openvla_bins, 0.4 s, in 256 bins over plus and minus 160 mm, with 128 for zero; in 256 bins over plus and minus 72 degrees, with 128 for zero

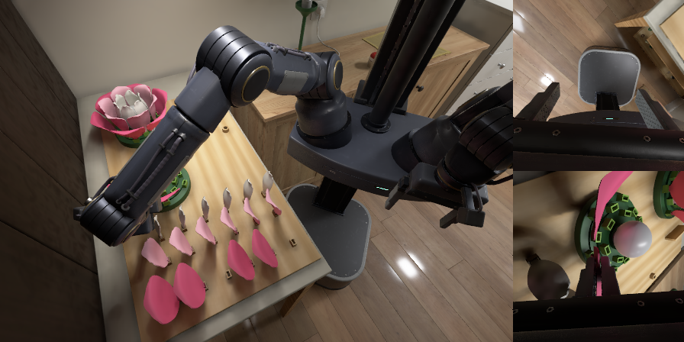R -265 75 642, -13 -2 99, -13 -99 -3, 6. L 338 87 540, -1 59 81, -92 -32 22, 100. Base. Camera 684, 2 -59 -80

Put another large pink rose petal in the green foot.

128 132 134 128 128 128 15 128 128 128 128 128 128 232 128 128 128
